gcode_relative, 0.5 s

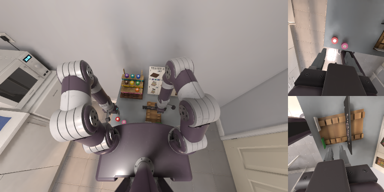R 300 -127 152, 1 0 -100, 100 -9 1, 22. L 268 242 172, 1 0 -100, -10 -100 0, 62. Base. Head 0 60. Camera -2 0 918, 50 0 -86, 0 -100 0

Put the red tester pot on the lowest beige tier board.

T1 G91 G1 X2.9 Y0.5 Z-0.9
T2 G91 G1 X3.3 Y0.1 Z-1.0 A0.0 B0.2 C0.0 S62.1
M100 (base) 1.0 -0.1 0.0
